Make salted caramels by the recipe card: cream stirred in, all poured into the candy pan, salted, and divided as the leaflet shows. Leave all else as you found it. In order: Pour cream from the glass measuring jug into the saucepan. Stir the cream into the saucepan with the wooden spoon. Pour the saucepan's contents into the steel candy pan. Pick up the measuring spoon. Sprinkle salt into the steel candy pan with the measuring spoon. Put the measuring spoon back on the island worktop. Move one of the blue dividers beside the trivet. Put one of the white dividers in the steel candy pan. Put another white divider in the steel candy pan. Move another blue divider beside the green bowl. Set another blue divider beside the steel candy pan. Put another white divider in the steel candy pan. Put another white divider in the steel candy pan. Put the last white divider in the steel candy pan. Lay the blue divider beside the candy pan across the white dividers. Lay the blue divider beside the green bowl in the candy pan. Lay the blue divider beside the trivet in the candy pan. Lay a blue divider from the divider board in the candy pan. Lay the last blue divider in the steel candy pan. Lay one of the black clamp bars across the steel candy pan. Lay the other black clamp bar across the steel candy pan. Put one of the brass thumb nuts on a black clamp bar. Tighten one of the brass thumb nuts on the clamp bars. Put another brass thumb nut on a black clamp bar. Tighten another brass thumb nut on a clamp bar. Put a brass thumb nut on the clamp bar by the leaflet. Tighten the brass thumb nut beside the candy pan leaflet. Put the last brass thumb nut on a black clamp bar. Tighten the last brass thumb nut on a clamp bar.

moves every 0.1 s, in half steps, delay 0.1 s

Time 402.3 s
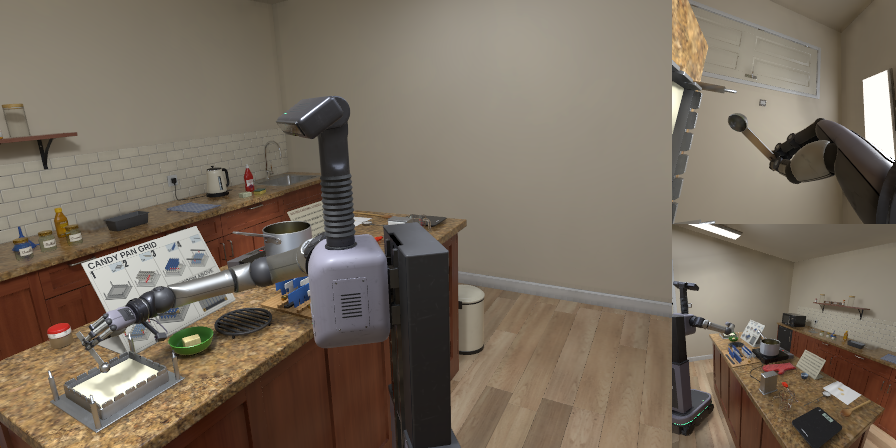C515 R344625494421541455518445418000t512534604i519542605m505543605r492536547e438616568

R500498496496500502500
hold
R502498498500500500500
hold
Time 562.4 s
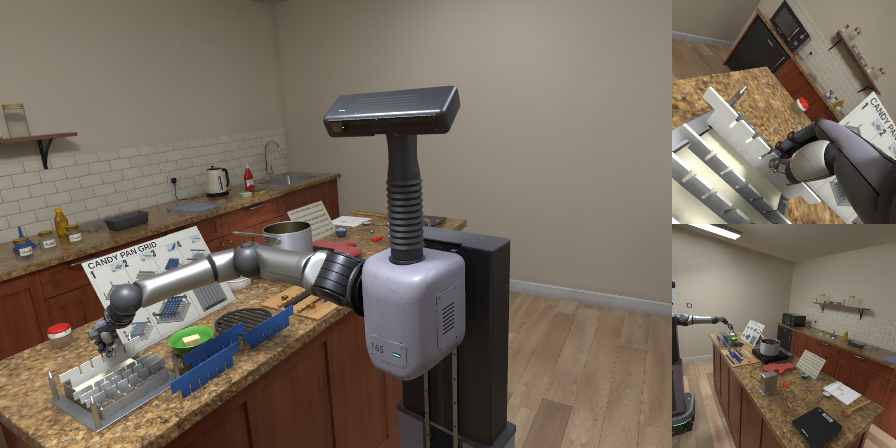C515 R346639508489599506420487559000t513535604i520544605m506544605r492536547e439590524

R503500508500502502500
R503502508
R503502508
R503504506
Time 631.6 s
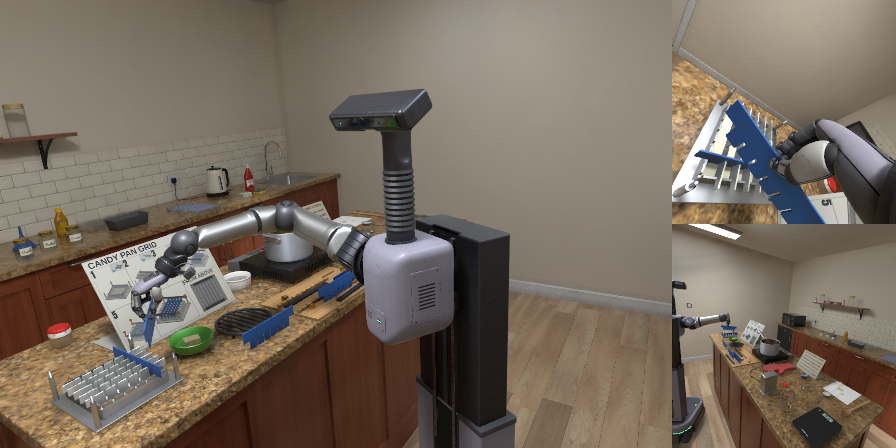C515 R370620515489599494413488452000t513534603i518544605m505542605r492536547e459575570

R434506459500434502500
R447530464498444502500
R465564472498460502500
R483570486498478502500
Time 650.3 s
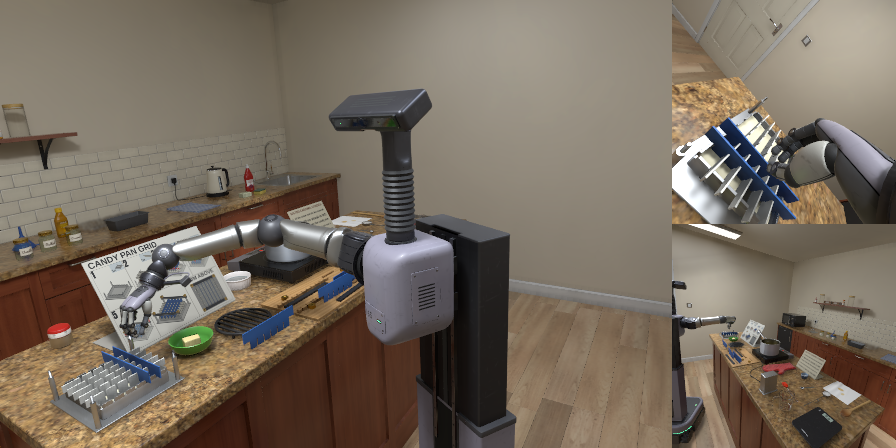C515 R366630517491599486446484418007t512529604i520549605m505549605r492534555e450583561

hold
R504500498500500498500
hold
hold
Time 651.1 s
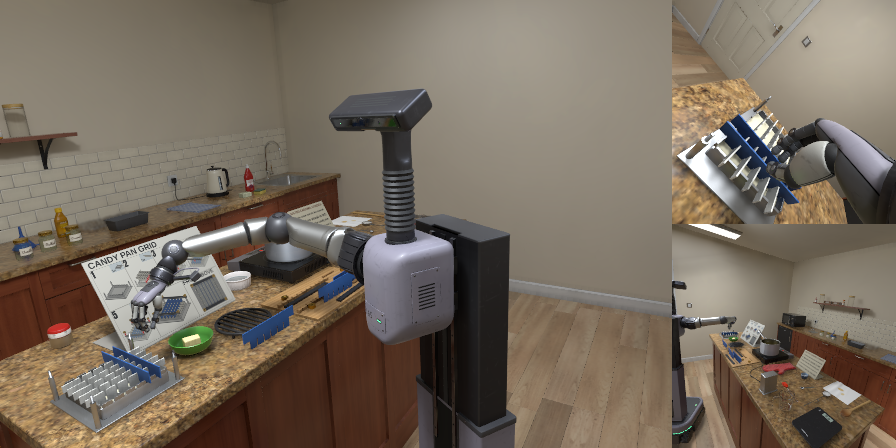C515 R369629520492599486446484418008t513529604i520549605m505549605r492534555e454583567

B509506484
B517512470
B524516456
B531520445
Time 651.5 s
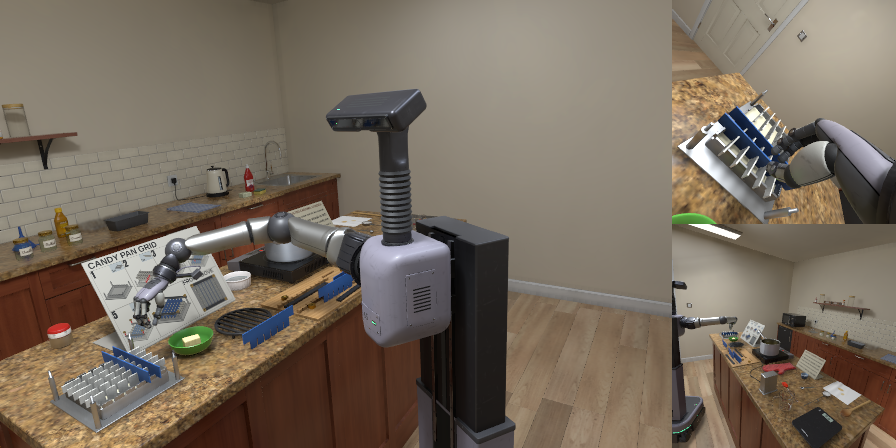C515 R368629526491599487440484421008t513529604i520549605m505549605r492534555e455583567

B537523436
B540525430
B541526427
B541526428
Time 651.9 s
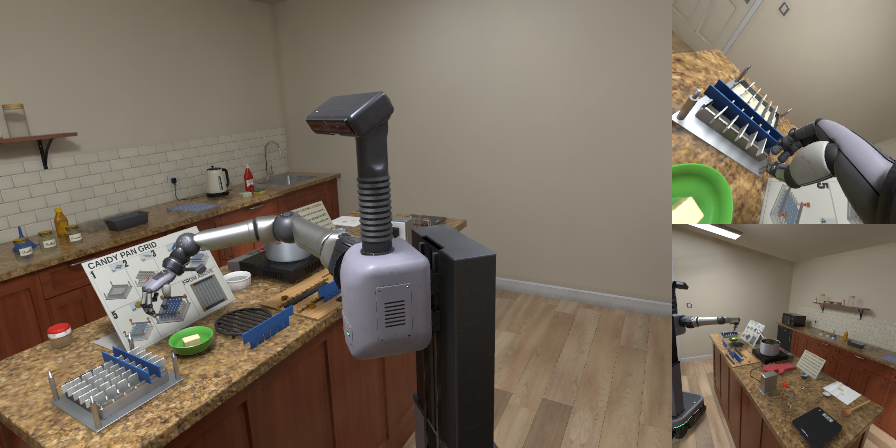C515 R367629543489599489426484435008t513529604i520549605m505549605r492534555e460583567

B539525431
B535522438
B529519448
B523515459
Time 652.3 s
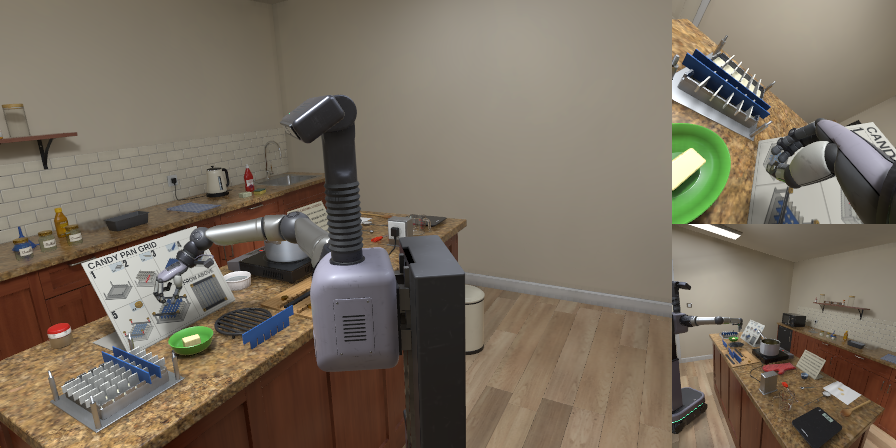C515 R369629561487599491415484450008t513529604i520549605m505549605r492534555e465583565

B515510473
B507505487
B503504492
B505510483
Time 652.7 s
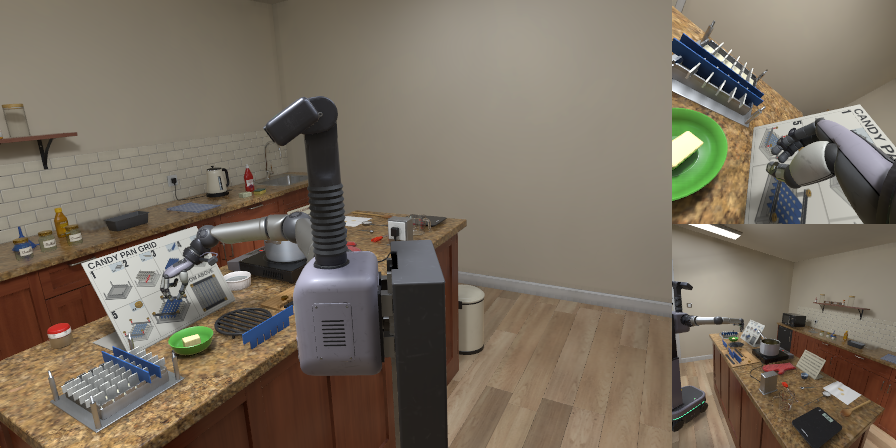C515 R370629567486599492411484457008t513529604i520549605m505549605r492534555e467583564

B509520468
B514529455
B518535444
B521540435
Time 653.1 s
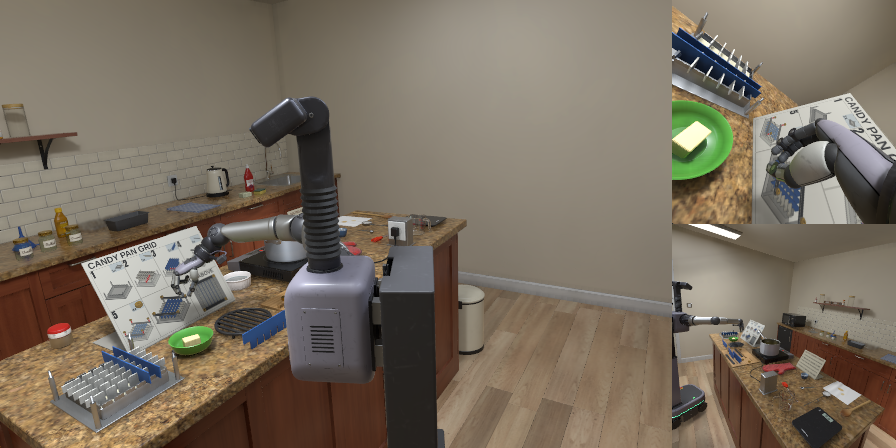C515 R378629572485599494407484466008t513529604i520549605m505549605r492534555e472583560

B522543429
B523544427
B523544429
B522541433
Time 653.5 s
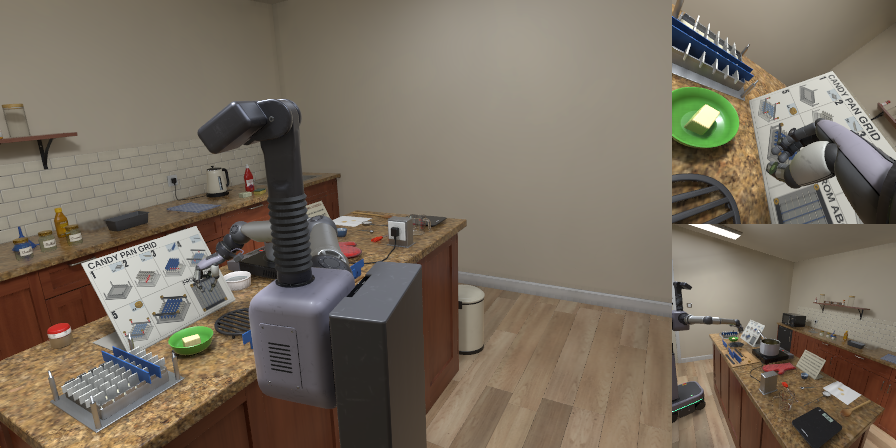C515 R392629579484599497402484487008t513529604i520549605m505549605r492534555e482583548

B519536440
B515530451
B511523463
B507514477
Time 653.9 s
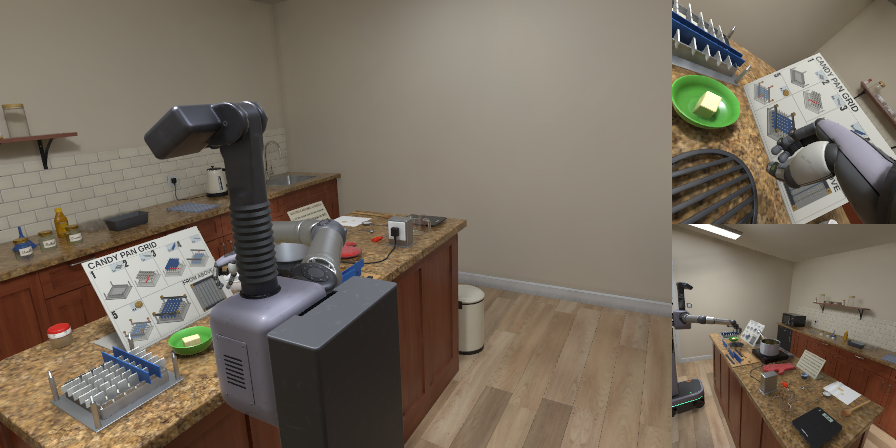C515 R404629583484599500401484503008t513529604i520549605m505549605r492534555e488583536

B503506491
hold
hold
hold
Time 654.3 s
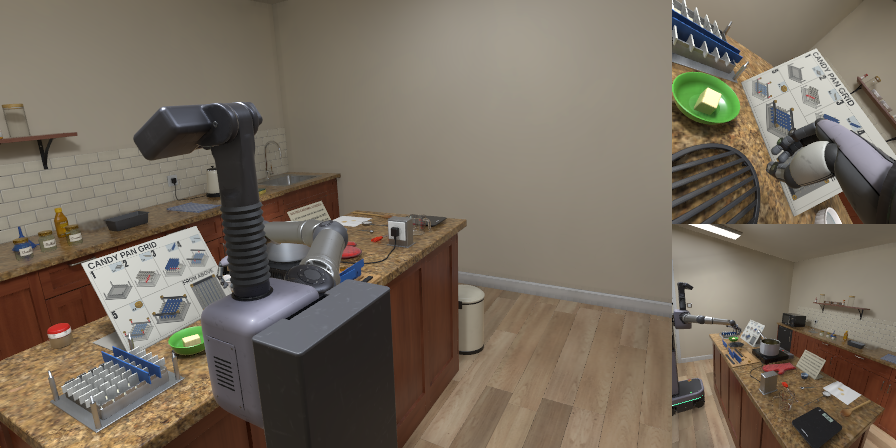C515 R407629583484599500401484506008t513529604i520549605m505549605r492534555e489583533

hold
hold
R531506473500516498500t500497500i500503500m500504500
R562514448500534498500
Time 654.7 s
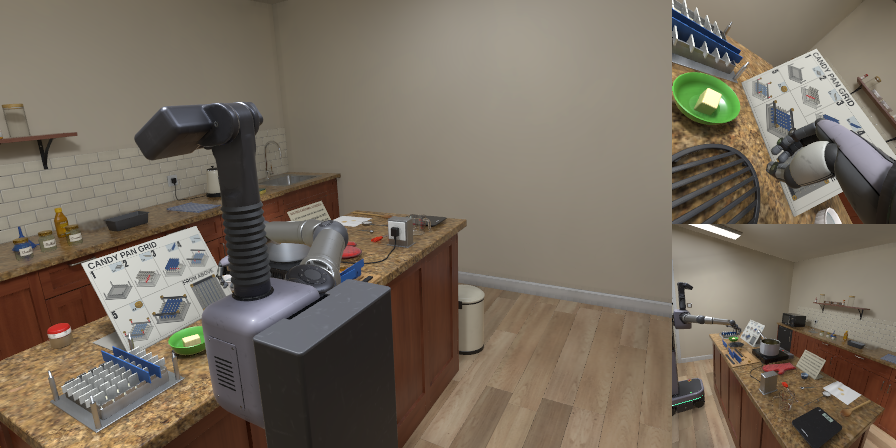C515 R407629583484599500401484507008t513529604i520549605m505549605r492534555e489583533

R582518426500544500500
R581518418500546500500
R577518418500546500500
R575520421500548498500
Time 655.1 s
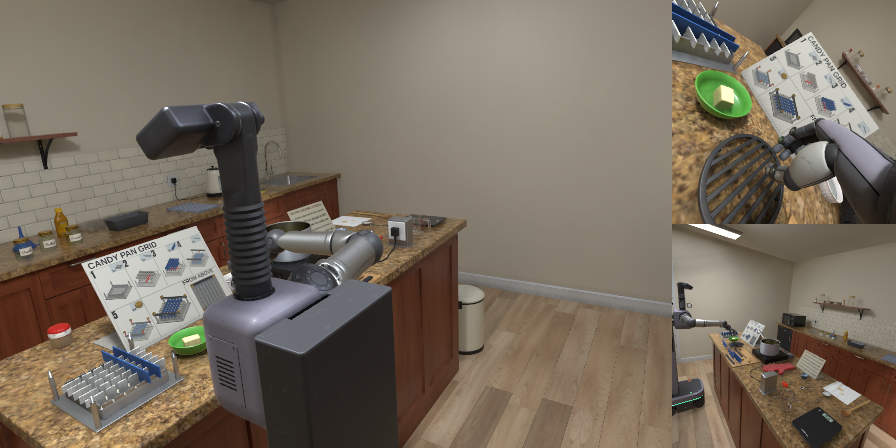C515 R421633571486599504406485532014t513526604i520552605m505553605r492534555e510589526

R574518427500546498500e580576428
R571516435500542498500
R551510453500530498500
R529506473500518498500
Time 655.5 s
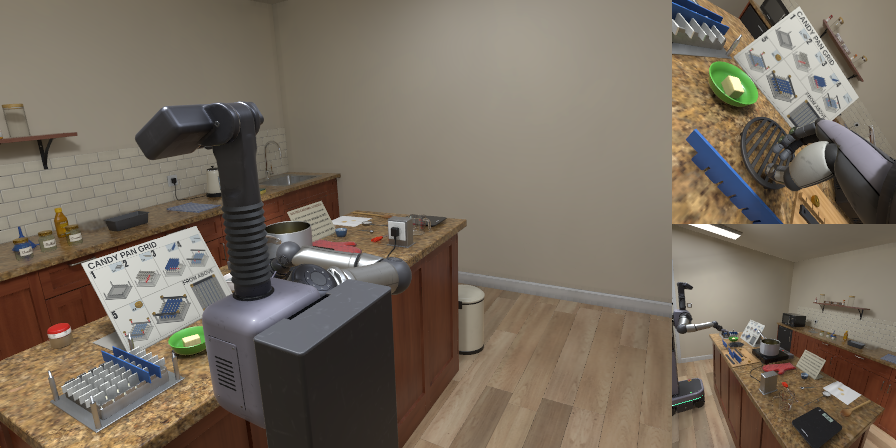C515 R434636559488599508419485556014t513526604i520552605m505553605r492534555e525604514

hold
hold
hold
hold
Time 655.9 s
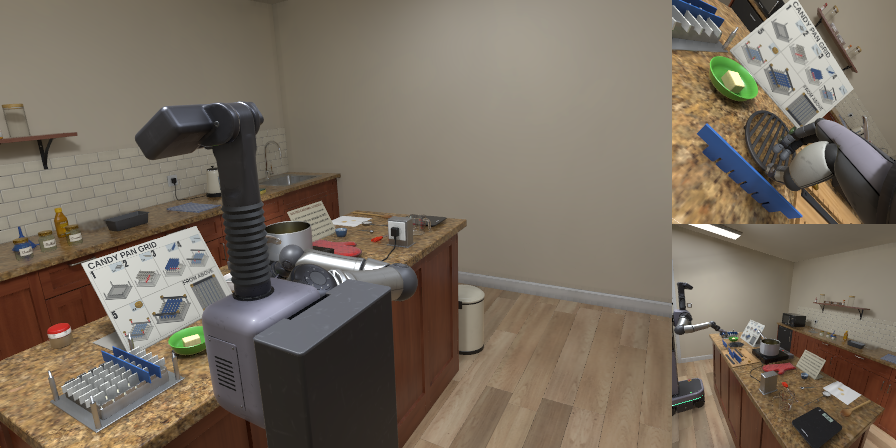C515 R437637557489599509422486561014t513526604i520552605m505553605r492534555e528607510

hold
hold
hold
R498502500
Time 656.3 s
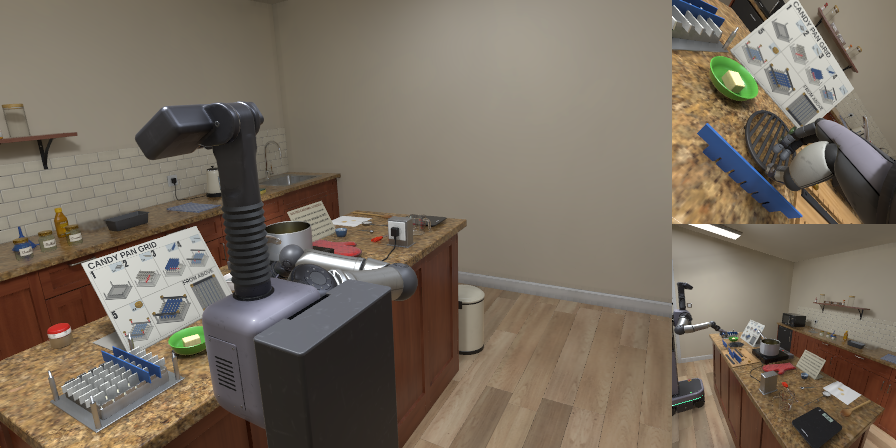C515 R437637557489599509422486561014t513526604i520552605m505553605r492534555e528607510

hold
hold
hold
R496518498500498500500
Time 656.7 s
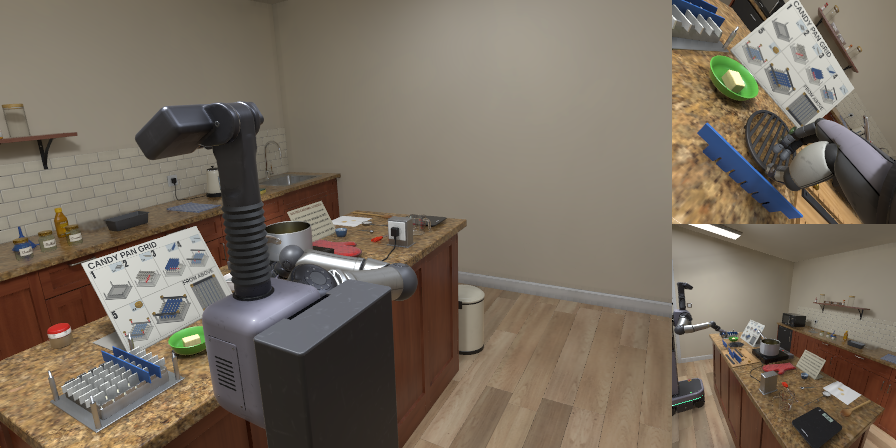C515 R437637557489599509422486560014t513526604i520552605m505553605r492534555e528606510

R494536499
R496546500500498500500
R496540500500498500500
R498532498
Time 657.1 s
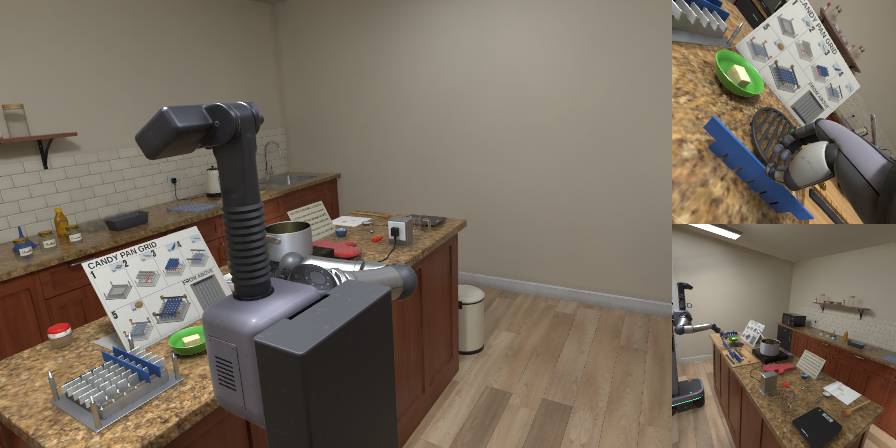C515 R436643557489599509421486560014t513526604i520552605m505553605r492534555e528606510

R498528498
R498526498
R498524498
hold
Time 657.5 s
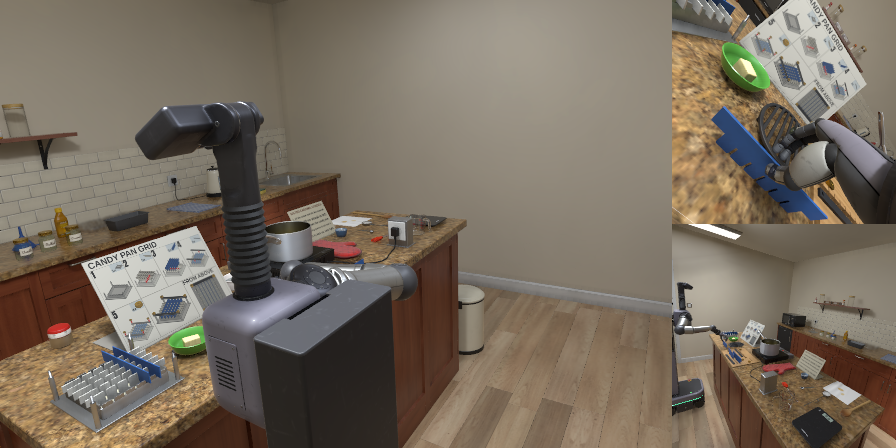C515 R436649557489599508421486559014t513526604i520552605m505553605r492534555e528606510

hold
R498500500
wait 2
Rt500503500i500497500m500497500
Rt500504500i500496500m500496500
hold
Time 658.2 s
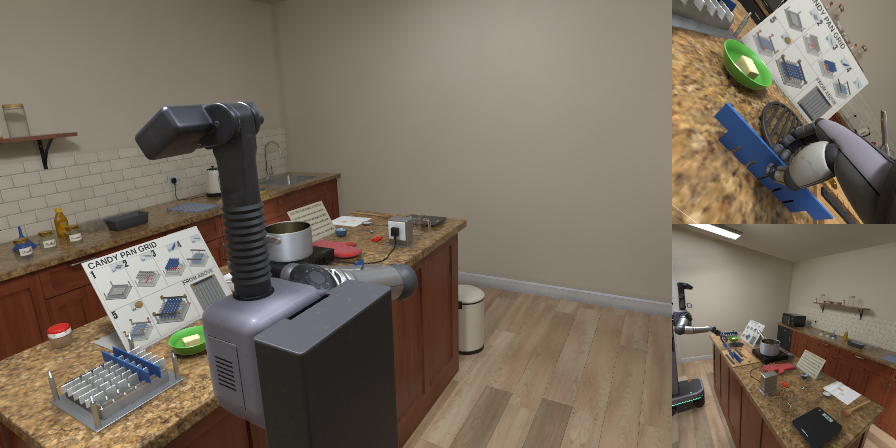C515 R436650557489599508421486559013t513526604i520552605m505552605r492534555e528606510

Rt500503500i500496500m500496500
Rt500503500i500496500m500496500
Ri500496500m500496500
Rt500503500i500496500m500496500
